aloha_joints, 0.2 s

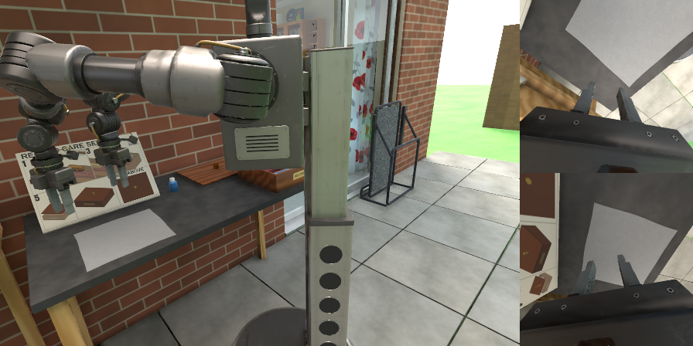R joints 100 7 -114 82 -69 13 -88, 567 -84 157, 0 0 -100, -96 29 0, 40. L joints 101 2 -123 65 -64 23 48, 625 102 157, 0 0 -100, -96 29 0, 40. Torso joints 776. Base. Camera -5 763 491, 10 -93 -35, -99 -8 -7
[1.764, 0.036, -2.148, 1.129, -1.125, 0.408, 0.832, 0.37, 1.747, 0.120, -1.986, 1.426, -1.202, 0.226, -1.532, 0.36, 0.776, 0.000, 0.000, 0.000]

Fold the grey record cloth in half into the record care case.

[1.776, -0.020, -2.204, 1.125, -1.065, 0.448, 0.589, 0.37, 1.747, 0.167, -1.940, 1.694, -1.213, 0.128, -1.018, 0.36, 0.775, 0.000, 0.000, 0.000]
